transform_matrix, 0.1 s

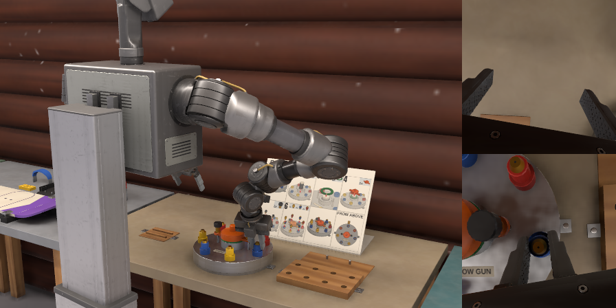R 409 -160 81, 41 12 -91, 28 -96 0, 23. L 549 260 174, 47 0 -88, 0 -100 0, 110. Base. Camera -961 -1136 788, 76 60 -23, 62 -79 -1
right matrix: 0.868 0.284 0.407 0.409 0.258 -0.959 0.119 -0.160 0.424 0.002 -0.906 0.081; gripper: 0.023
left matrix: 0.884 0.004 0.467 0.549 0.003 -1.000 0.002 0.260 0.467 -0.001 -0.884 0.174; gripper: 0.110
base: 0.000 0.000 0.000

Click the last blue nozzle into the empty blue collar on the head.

right matrix: 0.868 0.284 0.407 0.410 0.258 -0.959 0.119 -0.160 0.424 0.002 -0.906 0.082; gripper: 0.040
left matrix: 0.884 0.004 0.467 0.548 0.003 -1.000 0.003 0.261 0.467 -0.001 -0.884 0.174
